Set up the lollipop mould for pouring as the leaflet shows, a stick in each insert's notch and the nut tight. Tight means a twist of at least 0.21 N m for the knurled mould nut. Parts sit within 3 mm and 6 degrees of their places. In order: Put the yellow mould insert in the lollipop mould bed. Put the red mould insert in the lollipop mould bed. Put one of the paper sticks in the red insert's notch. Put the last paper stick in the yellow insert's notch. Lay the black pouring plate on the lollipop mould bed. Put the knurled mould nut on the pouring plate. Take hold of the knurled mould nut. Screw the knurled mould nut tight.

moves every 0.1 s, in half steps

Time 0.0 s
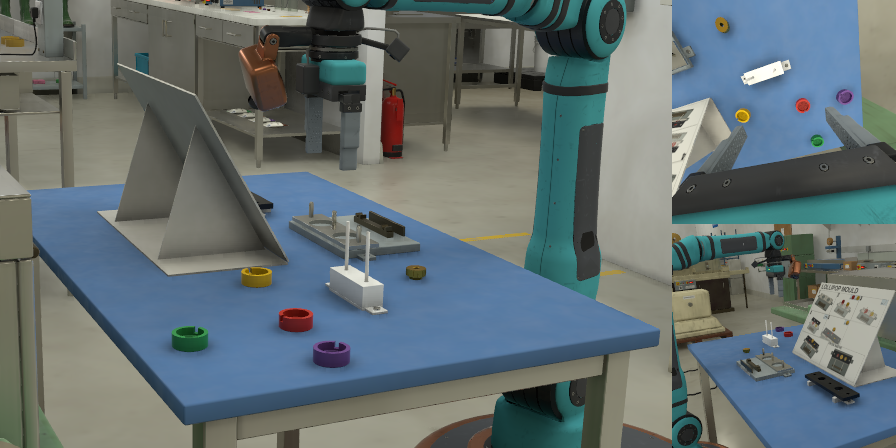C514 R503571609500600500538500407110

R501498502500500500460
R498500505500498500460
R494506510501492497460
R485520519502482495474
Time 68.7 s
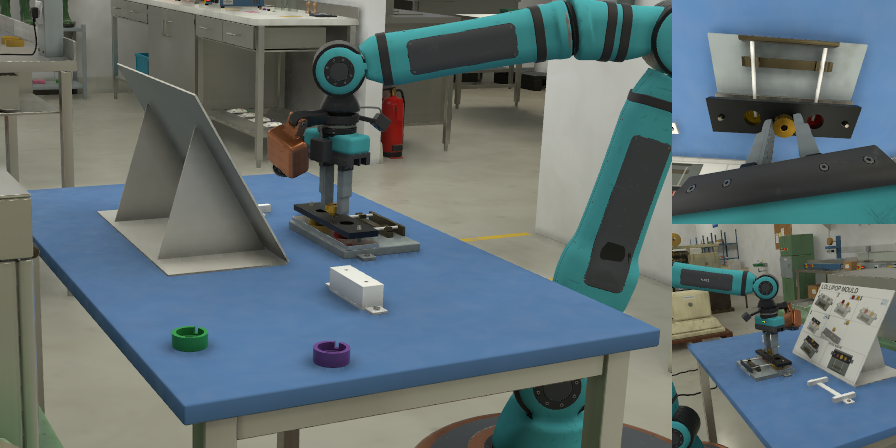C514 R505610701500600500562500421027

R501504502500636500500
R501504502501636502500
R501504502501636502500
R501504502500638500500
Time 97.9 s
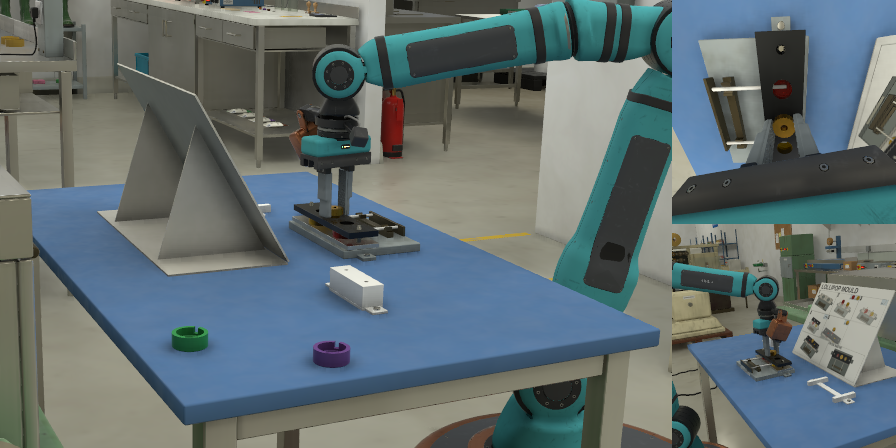C514 R505611700500600500419500441027

R501498502500544500500
R501498502500544500500
R501498502500544500500
R501498502500544500500
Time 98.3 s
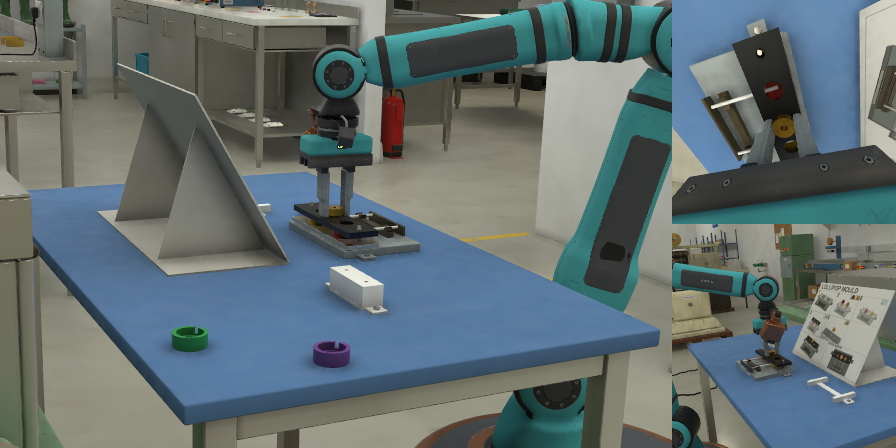C514 R505611700500600500407500463027

R501498502500536500500
R501498502500526500500
R503498501500496500500
hold
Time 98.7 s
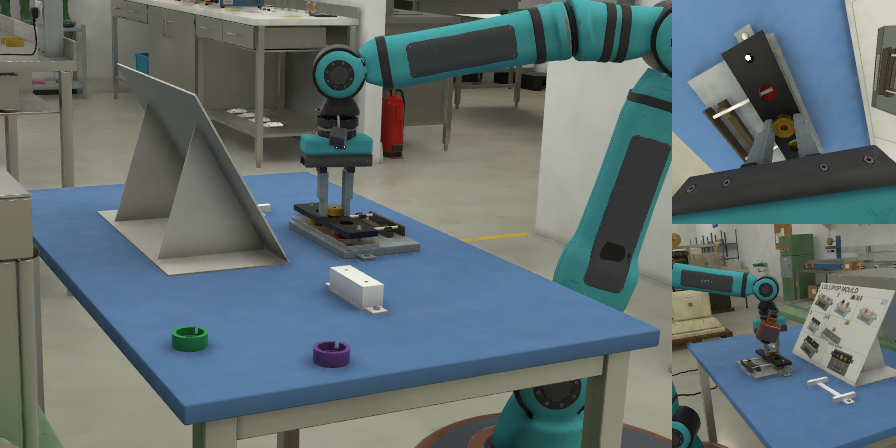C514 R505611700500600500404500473027

hold
hold
hold
R503498501500506500500
R503498501500512500500
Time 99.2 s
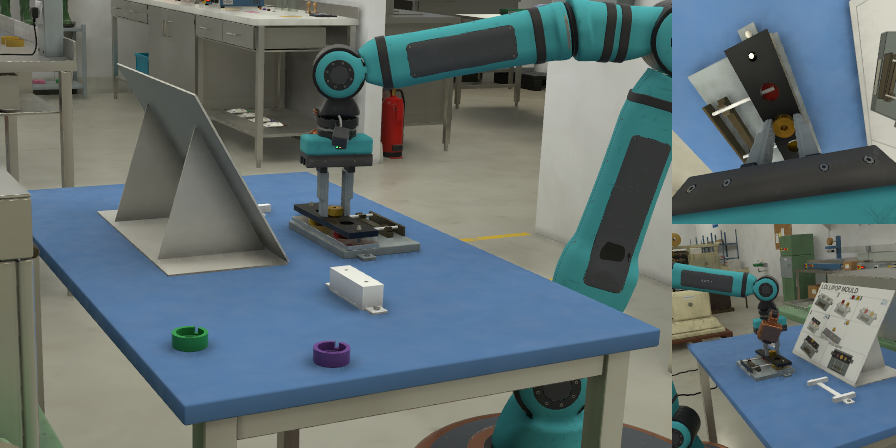C514 R505611700500600500404500470027

R503498501500520500500
R503498501500520500500
R503498501500516500500
hold
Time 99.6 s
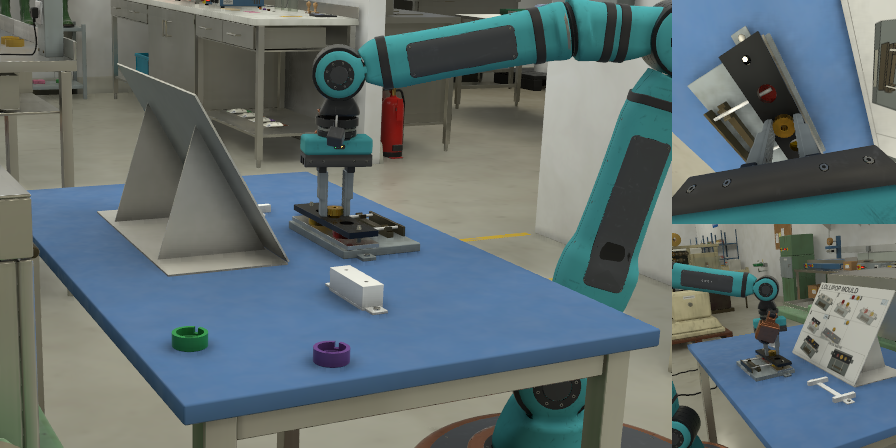C514 R505611700500600500402500480027

hold
hold
hold
R503498501500502500540
R503498501500502500540
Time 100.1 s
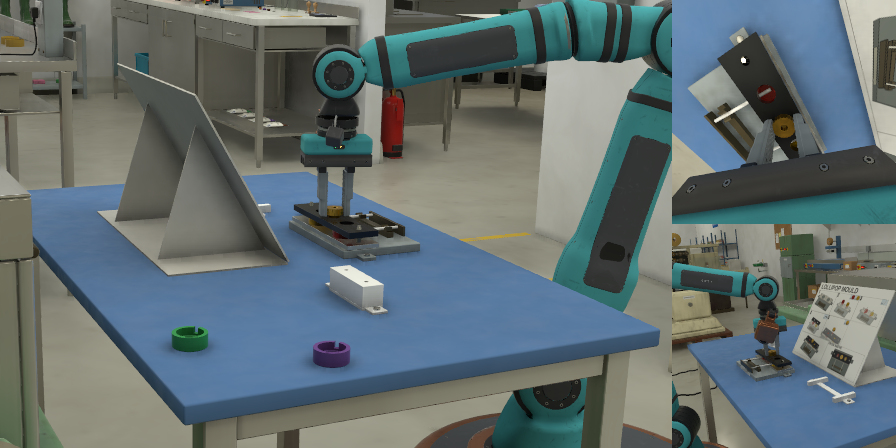C514 R505611700500600500402500481027

R503498501500502500540
R500496500500502500540
R500484500500500500533
R503468501
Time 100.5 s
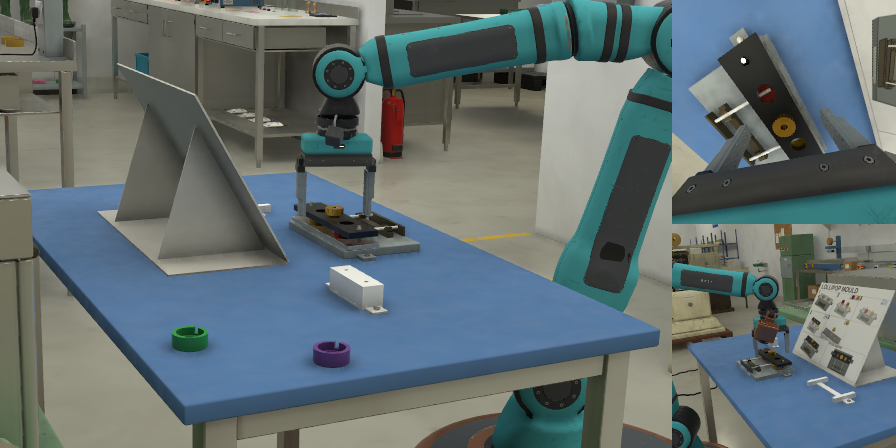C514 R505611700500600500402500482100

R513446507503494501500
R523426515508486503500
R543412528514472506500
R563408538521458507500
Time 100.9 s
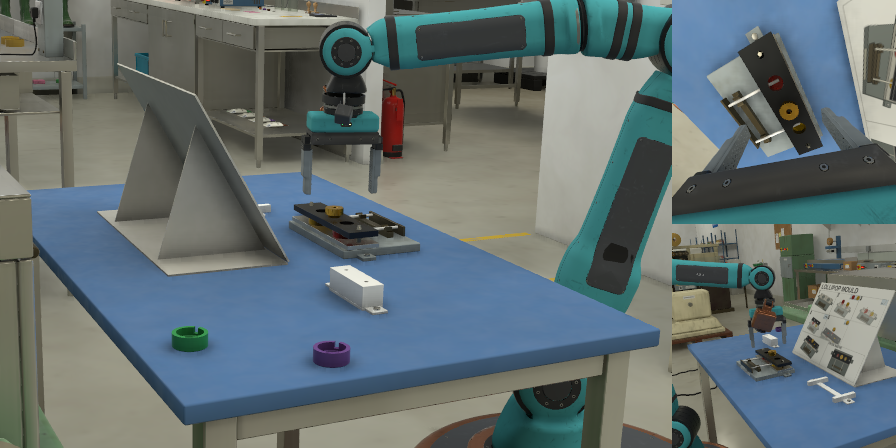C514 R508600703499600503403500475100

R580404548526448512500
R587400553529442513500
R581408551527446513500
R569420544522454513500
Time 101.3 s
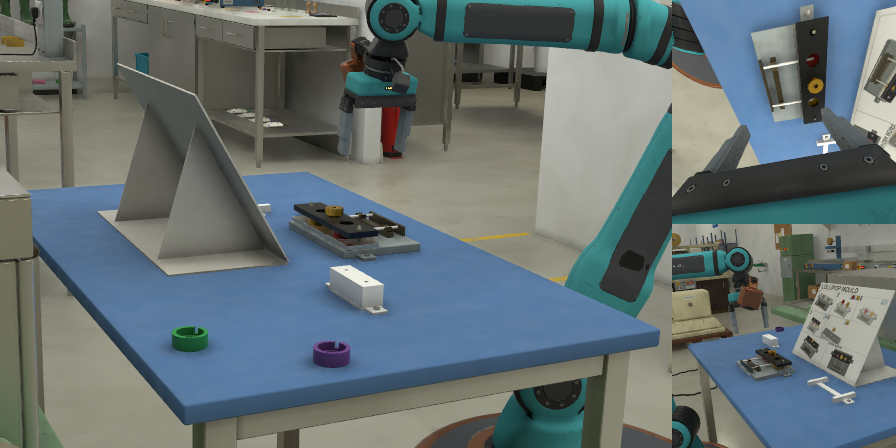C514 R520586710490598515414499449100

R549442531516466510500
R533460522511478508500
R517478512506488504500
hold
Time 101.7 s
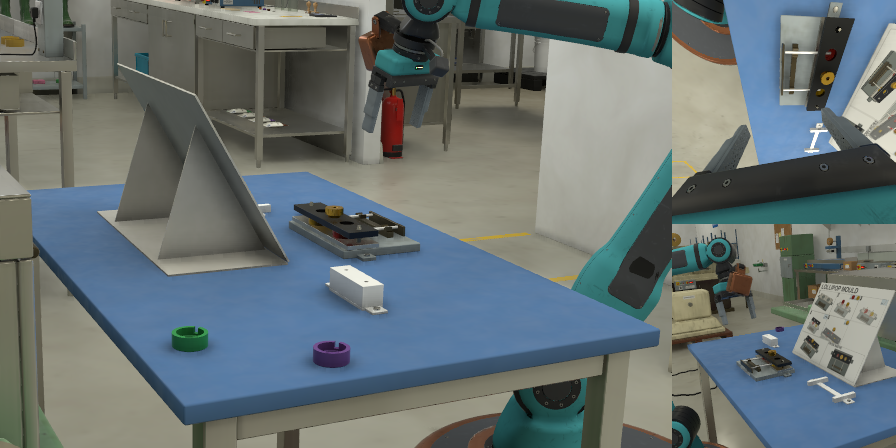C514 R528576715480596521426499433100

hold
hold
hold
hold
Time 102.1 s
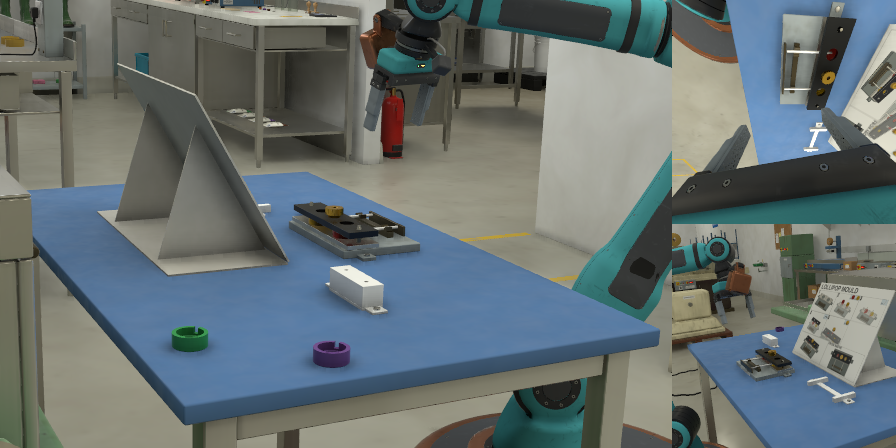C514 R529576715480596521426500433100

R500500500
hold
hold
hold
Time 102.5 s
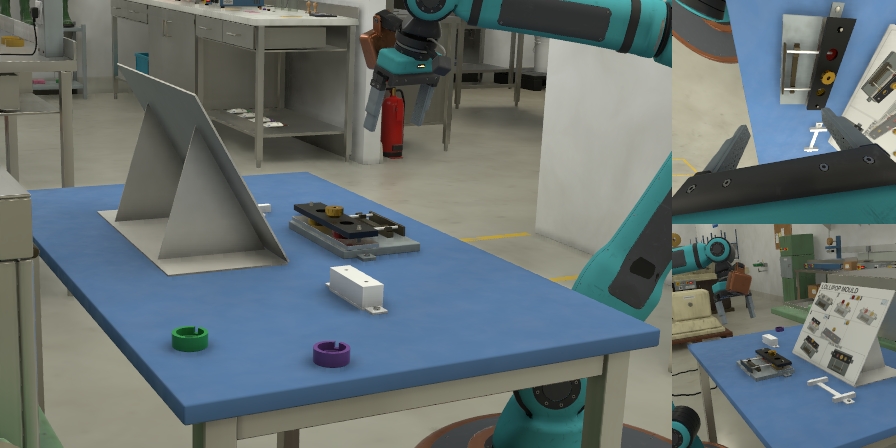C514 R529576715480596521426500433100

done
